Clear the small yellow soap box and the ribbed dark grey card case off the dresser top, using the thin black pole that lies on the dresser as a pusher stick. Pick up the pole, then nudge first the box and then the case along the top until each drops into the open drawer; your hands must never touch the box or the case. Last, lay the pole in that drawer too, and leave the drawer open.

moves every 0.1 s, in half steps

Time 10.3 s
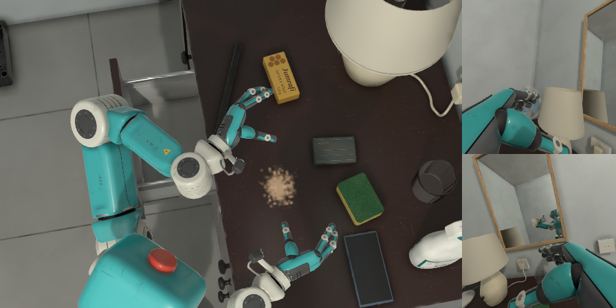C571 R537805325515528595597479490063t510492581i514569582m503570583r492570580l481569568e526812244 L522791368591531526511542410063t510508581i514431582m503430583r492430580l481431568e450805370

R498498496 L498498498
R498504498 L498504498
R498518498e506532506 L498516496e506520502
R500534498e510558510 L500532498e510538504
R500546498e512568510 L500546498e510550506
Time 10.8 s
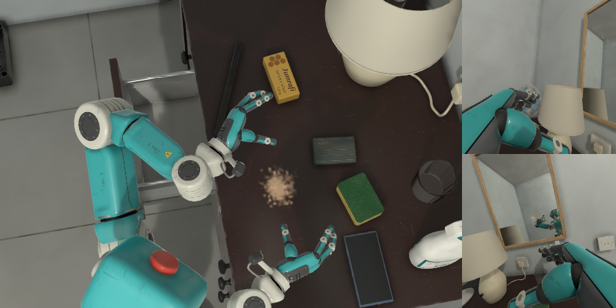C571 R538810325515528595597479490063t510492581i514569582m503570583r492570580l481569568e527819245 L522797368591531526511542410063t510508581i514431582m503430583r492430580l481431568e451810371

R500550498e510564508 L498552498e510554508
R498546496e508556506 L498546496e508550506
R498542496e508552506 L498540496e508546502
R496542496e508554506 L496542498e506548502
R496540498e508552508 L496540498e506548504
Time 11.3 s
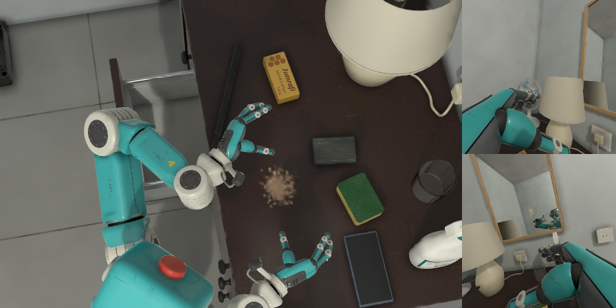C571 R538823325515528595597479490063t510492581i514569582m503570583r492570580l481569568e530834246 L522809368591531526511542410063t510508581i514431582m503430583r492430580l481431568e453824372

R498538498e506548506 L496536498e508544504
R496532498e506542506 L496532496e506538502
R496520496e504534506 L496522496e504530498
R496506496e502520508
Re502510502 L496498498
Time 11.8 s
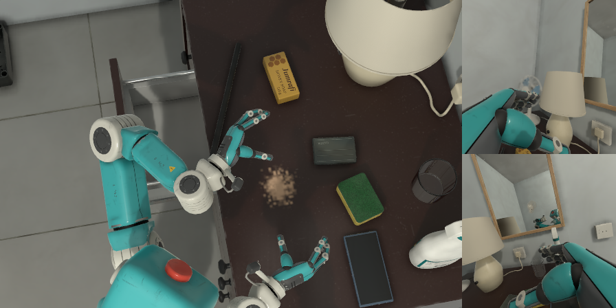C571 R538829325515528595597479490063t510492581i514569582m503570583r492570580l481569568e531843248 L522815368591531526511542410063t510508581i514431582m503430583r492430580l481431568e454833372

hold
hold
hold
hold
L500496500
L506492504502504498500
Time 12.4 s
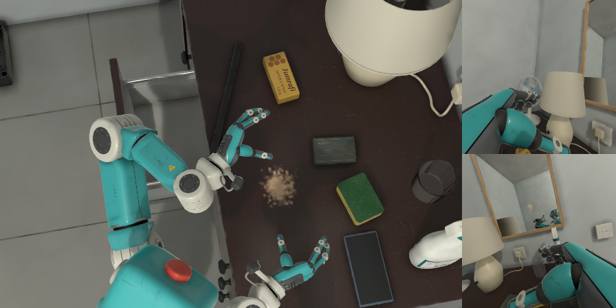C571 R537829325515528595597479490063t510492581i514569582m503570583r492570580l481569568e531843248 L522815369592531526511542410063t510508581i514431582m503430583r492430580l481431568e454833372

L512490510504508496500e500506502
L517486517504510494500e498504500
L521480523506510494500e498504502
L523476531512512492500e500510504
L526476539516514491500e498512504
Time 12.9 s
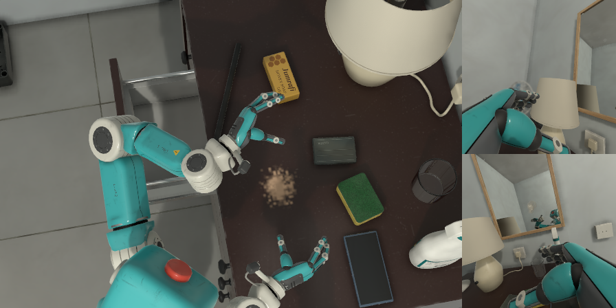C571 R537829325515528595597479490063t510492581i514569582m503570583r492570580l481569568e531843248 L528810375595524518504548412063t510508581i514431582m503430583r492430580l481431568e453835373

L524478547520514491500e496512504
L522480555524514493500e498512504
L518486561530514495500e498516504
L515496563536514499500e500516504
L511508566540514502500e500520506
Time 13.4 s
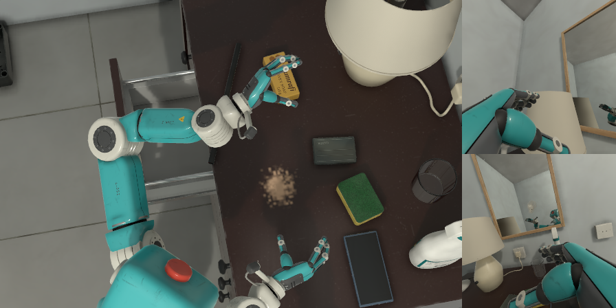C571 R538829325515528595597479490063t510492581i514569582m503570583r492570580l481569568e531843248 L534807391598517511496569428063t510508581i514431582m503430583r492430580l481431568e452839374

L507524564544514508500e500522506
L502542560549514514500
L498560554551516520500
L492578546551520528500
L486594539549522534500
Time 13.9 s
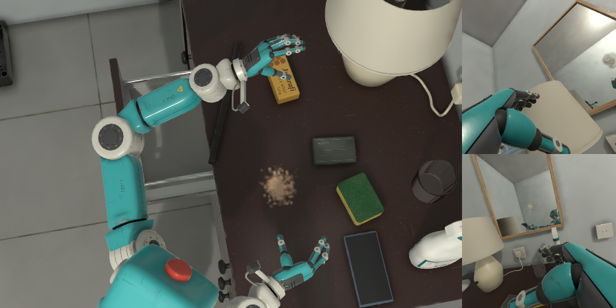C571 R537829325515528595597479490063t510492581i514569582m503570583r492570580l481569568e531843248 L535823407595531506472590467063t510508581i514431582m503430583r492430580l481431568e452844375

L477608531546526540500
L469618521542530544500e508522504
L458622512536532547500e508524504
L448622504530534547500e508522504
L440616496524536547500e510518504
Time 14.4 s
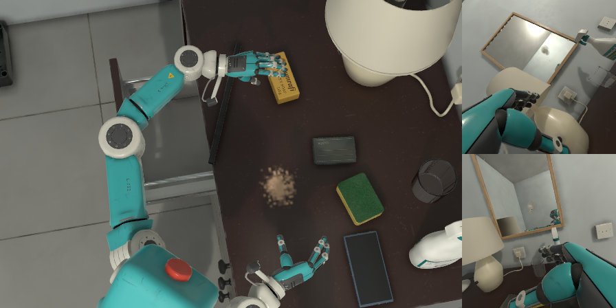C571 R537829325515528595597479490063t510492581i514569582m503570583r492570580l481569568e531843248 L524855412575566498435575510063t510508581i514431582m503430583r492430580l481431568e454849376

L434604491516536545500e512514504
L429592487510534542500e512514506
L429576483505532538500e510514504
L433560483501528534500
L441546482499524528500
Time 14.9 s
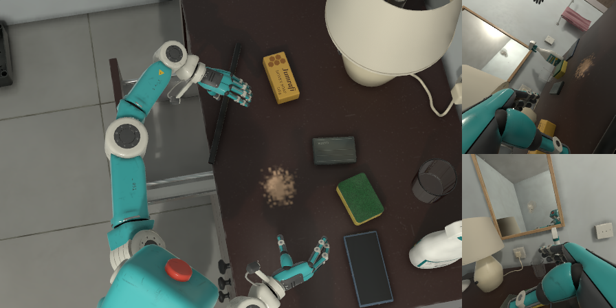C571 R537829325515528595597479490063t510492581i514569582m503570583r492570580l481569568e531843248 L506877410546588485420548536063t510508581i514431582m503430583r492430580l481431568e455852376

L449534482497520522500
L459524486497514518500
L474514489498510512500
L486506491
L494500494500502502500
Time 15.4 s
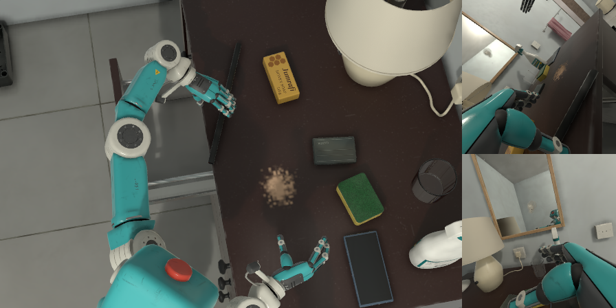C571 R537829325515528595597479490063t510492581i514569582m503570583r492570580l481569568e531843248 L498882408534592479419540543063t510508581i514431582m503430583r492430580l481431568e456852377

hold
hold
hold
hold
L502502492500500506500t500496501i500503501m500505500r500505500l500503502
L504506490502500512500t500488501i500512501m500512500r500512500l500509504
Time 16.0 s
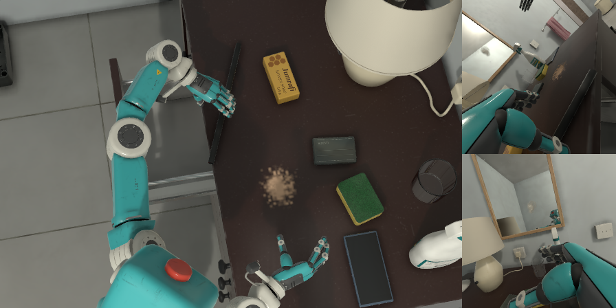C571 R537829325515528595597479490063t510492581i514569582m503570583r492570580l481569568e531843248 L499882408532593479418538543063t510507582i514431582m503431583r492431580l481432568e456853377

L508508490505498518500t500487501m500512500r500512500l500509504
L508512490505498524500t500489500i500510500m500512500r500512500l500510503
L510514490505500526500t500491499i500508499m500510500r500510500l500508501
L510514490507500526500t500497500i500505500m500505500r500505500
L510514490507500526500t500495500i500504500m500504500r500504500l500504500
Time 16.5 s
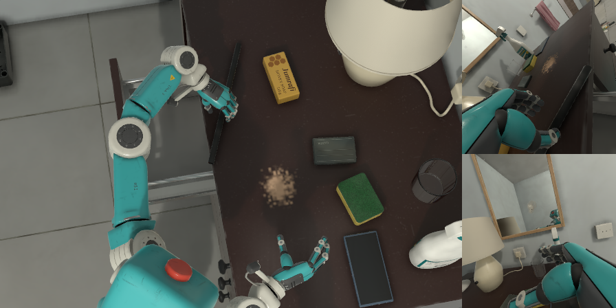C571 R538829325515528595597479490063t510492581i514569582m503570583r492570580l481569568e531843248 L501886406509598484412515544033t510491582i514447583m503448583r492448580l481446572e457852377

L508516490505500524500t500495500i500502500
L506518490503500518500t501480495i500509498m500506498
L504518492502500510500t500492498i500506499m500503499
L500518494t500503500i500499500m500499500
L498518494500500502500i500496501
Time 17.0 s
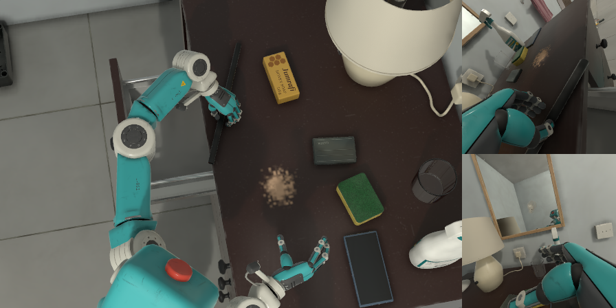C571 R537829325515528595597479490063t510492581i514569582m503570583r492570580l481569568e531843248 L502891405498599486411504544021t510483581i514452582m503451582r492450580l481448572e459854377

L498516496m500498501
L498512496
hold
Lt500501501
L498504496
Lt500502501
L498504496t500496500i500505500m500505500r500505500l500504500
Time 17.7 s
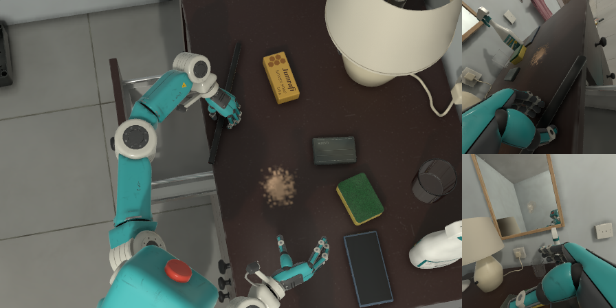C571 R537829324515528595597479490063t510492581i514569582m503570583r492570580l481569568e531843248 L502893405497599486410504544027t509487582i514450583m503450583r492450580l481448572e460855377

L498502496
L498500496t501495500i500505500m500505500r500505500l500504500
Li500506500m500505500r500505500l500505500
Lt500495500i500505500m500505500r500505500l500505500
Lt500494500i500506500m500505500r500505500l501505500
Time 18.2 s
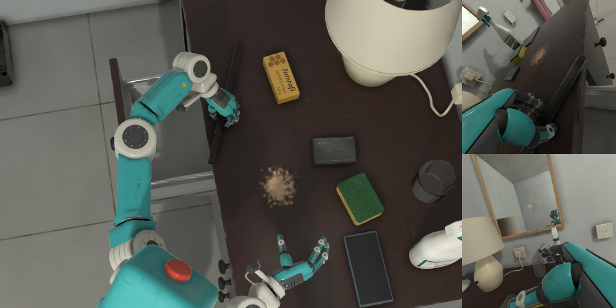C571 R537829325515528595597479490063t510492581i514569582m503570583r492570580l481569568e531843248 L502893405497599486410504544017t510484582i514458583m503458583r492458580l481455572e459855377

Lt500494500i500506500m500505500r500506500l501506500
Lt500493500i500506500m500505500r500506500l500506500
Lt500498499i500501499m500505500r500506500l500506500
Lm500505500r500505500l500506500
Lt501490498i500506498m500501499r500506500l500507500
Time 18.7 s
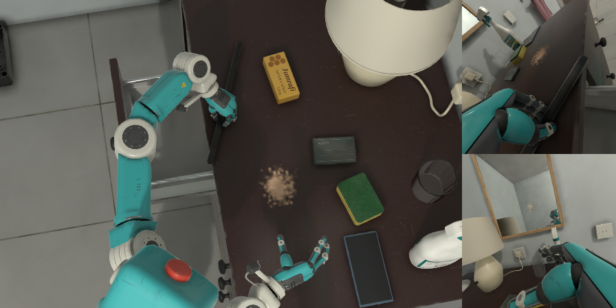C571 R538829325515528595597479490063t510492581i514569582m503570583r492570580l481569568e531843248 L502893405497599486410504544011t510484583i514461583m503464583r492466581l482463572e459855377

Lt502481495i499510498m500501499
Lt503474491i499514496m500503498
Lt503473489i499515494m500505497r501505497
Li499516493m501506497
Lt501476489i499517492m501506497
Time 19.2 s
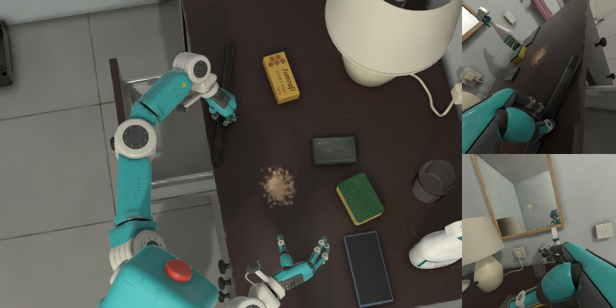C571 R537829325515528595597479490063t510492581i514569582m503570583r492570580l481569568e531843248 L502893405497599486411504544008t511480583i512461584m502464582r491468581l481469572e459855377

Lt500476489
Lt499477490
hold
Lt499476490r502505498l499496500
Lt499483494i499510496
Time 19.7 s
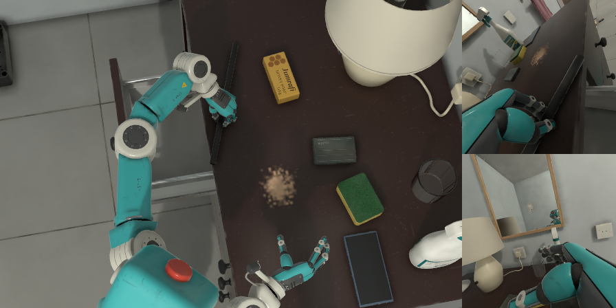C571 R538829325515528595597479490063t510492581i514569582m503570583r492570580l481569568e531843248 L502893405497599486411504544007t511480583i514462584m503464582r491468581l481468572e459855377

hold
Lm500505497l500496500
Ll500496500
Ll500496500
Li499509497m500505498l500496500
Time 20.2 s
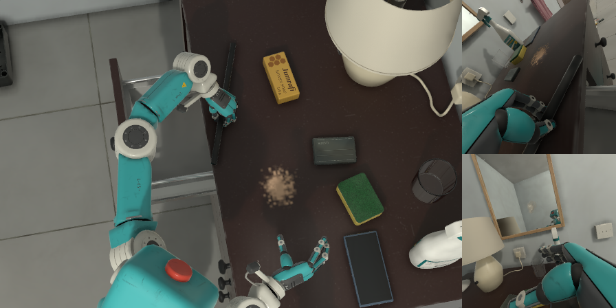C571 R537829325515528595597479490063t510492581i514569582m503570583r492570580l481569568e531843248 L502893405497599486411504544008t511481583i514461584m503464582r492468581l481462572e459855377

hold
hold
hold
L496486496502500496500
L498470496504498490500
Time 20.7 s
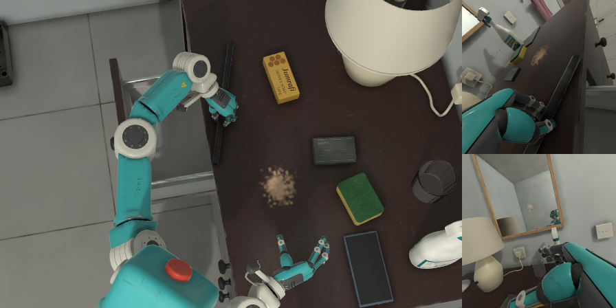C571 R538829325515528595597479490063t510492581i514569582m503570583r492570580l481569568e531843248 L502892405498599486411505545008t511481583i514461584m503464583r492469581l481459572e459854377

L506454494505496482500
L516448491505494478500
L540456488505490474500
L562468488503484472500
L578476489501480470500
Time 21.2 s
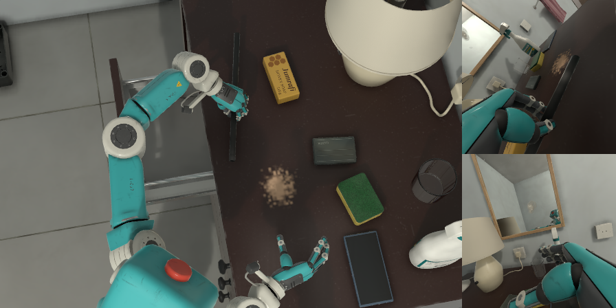C571 R537829325515528595597479490063t510492581i514569582m503570583r492570580l481569568e531843248 L511881404519598491410521538008t511481583i514461584m503465582r492469581l481459572e455850376

L586478487499478468500
L590480486497478470500
L590478486495478474500
L590478486489476476500
L588476487485476479500
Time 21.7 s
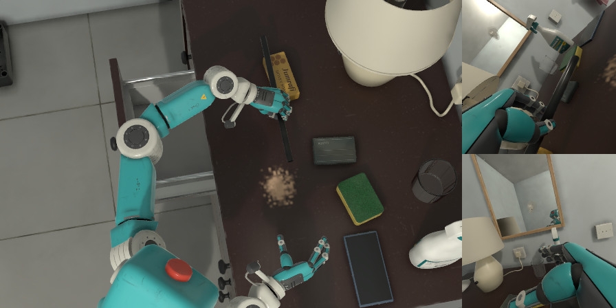C571 R538829325515528595597479490063t510492581i514569582m503570583r492570580l481569568e531843248 L536876401544590494412545517008t512481583i514461584m503465582r492469581l481459572e463856377

L588474489485476481500
L584474489485478483500
L568478489487482486500
L550484490492486490500
L526490493496492494500
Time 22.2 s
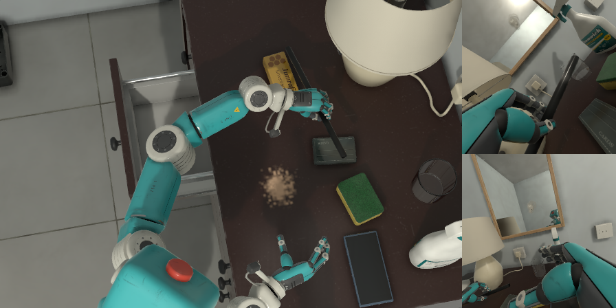C571 R538829325515528595597479490063t510492581i514569582m503570583r492570580l481569568e531843248 L555871399556582492417556497008t512481583i514461584m503465582r492469581l481459572e477860375

hold
hold
hold
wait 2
L494498492
hold
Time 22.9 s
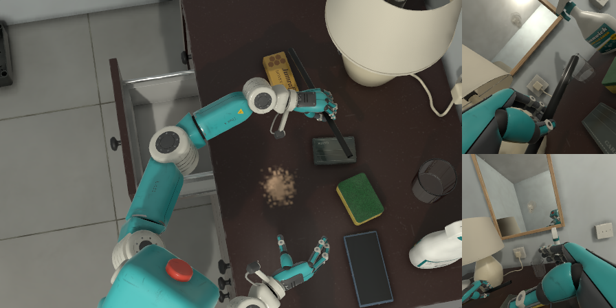C571 R538829325515528595597479490063t510492581i514569582m503570583r492570580l481569568e531843248 L557870399558581492418558494008t512481583i514461584m503465582r492469581l481459572e478860375

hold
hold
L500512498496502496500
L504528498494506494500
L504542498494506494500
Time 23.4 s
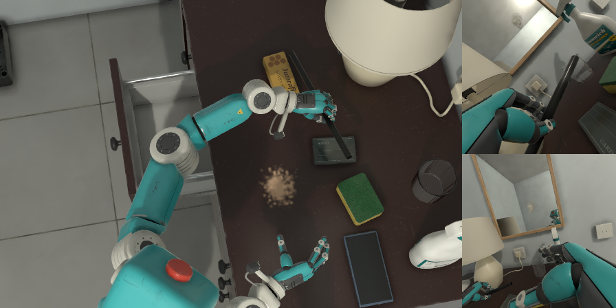C571 R537829325515528595597479490063t510492581i514569582m503570583r492570580l481569568e531843248 L558873399559580489420559494008t512481583i514461584m503465582r492469581l481459572e479862374

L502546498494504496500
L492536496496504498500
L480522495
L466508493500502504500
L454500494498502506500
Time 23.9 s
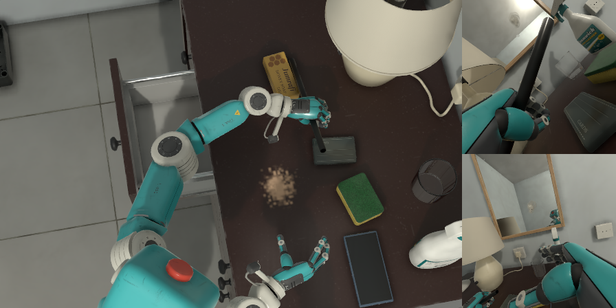C571 R537829325515528595597479490063t510492581i514569582m503570583r492570580l481569568e531843248 L555881399559579485420560495000t510471580i514466583m503468581r493473579l481459572e477865374

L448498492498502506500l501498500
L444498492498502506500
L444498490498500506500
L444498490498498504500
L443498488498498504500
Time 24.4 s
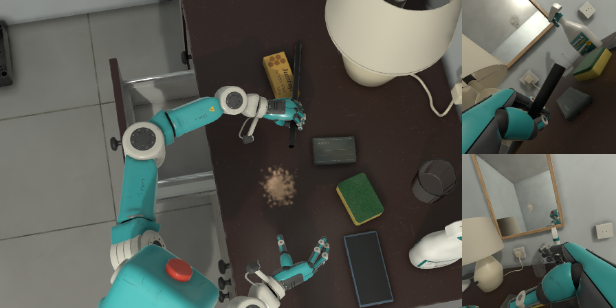C571 R537829325515528595597479490063t510492581i514569582m503570583r492570580l481569568e531843248 L541881397555582483417555494000t510470580i514466583m503468581r493473579l482457572e462858377

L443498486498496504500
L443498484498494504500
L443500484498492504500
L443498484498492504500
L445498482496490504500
